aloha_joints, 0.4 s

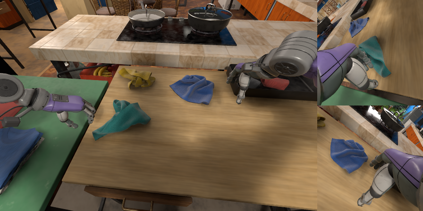R joints 116 67 -95 112 -123 62 -122, 545 -276 962, 0 0 -100, 100 -6 0, 90, tips 15 -6 124, 21 99 126, 4 99 125, -13 100 122. L joints 117 76 -111 106 111 -41 -46, 452 276 887, 0 0 -100, -49 87 0, 34, tips 15 -22 125, 21 -71 125, 4 -71 125, -12 -72 121. Torso joints 426. Base. Head 0 49. Camera 167 0 1305, 66 0 -75, 0 -100 0
[2.049, 1.330, -1.938, 1.857, 1.943, -0.707, -0.794, 0.36, 0.015, -0.022, 0.125, 0.021, -0.071, 0.125, 0.004, -0.071, 0.125, -0.012, -0.072, 0.121, 2.020, 1.161, -1.660, 1.949, -2.152, 1.082, -2.134, 0.94, 0.015, -0.006, 0.124, 0.021, 0.099, 0.126, 0.004, 0.099, 0.125, -0.013, 0.100, 0.122, 0.426, 0.000, 0.000, 0.000, 0.001, 0.850]

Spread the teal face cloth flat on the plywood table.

[1.964, 1.268, -1.946, 1.756, 2.160, -0.718, -1.158, 0.36, 0.015, -0.022, 0.125, 0.021, -0.072, 0.126, 0.004, -0.071, 0.126, -0.012, -0.071, 0.121, 2.018, 1.161, -1.661, 1.948, -2.154, 1.080, -2.133, 0.94, 0.015, -0.006, 0.124, 0.021, 0.099, 0.126, 0.004, 0.100, 0.125, -0.013, 0.100, 0.122, 0.426, 0.000, 0.000, 0.000, 0.002, 0.849]
